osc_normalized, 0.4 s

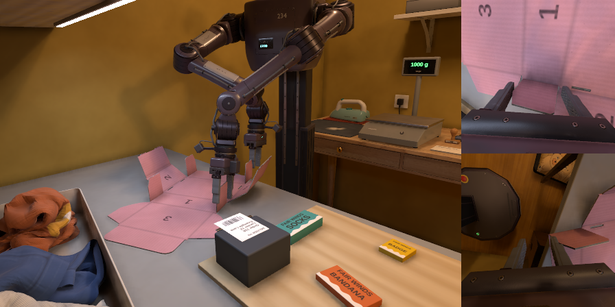R 295 -13 43, 17 2 -99, 98 7 17, 42. L 592 27 36, 26 4 -97, -96 -14 -26, 84. Base. Camera 1333 521 442, -81 -50 -29, -52 86 -4

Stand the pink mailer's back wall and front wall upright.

[0.064, 0.005, 0.050, 0.008, -0.090, 0.007, 0.23, -0.004, 0.003, 0.004, 0.000, 0.000, 0.000, -0.53, 0.000, 0.000, 0.000]
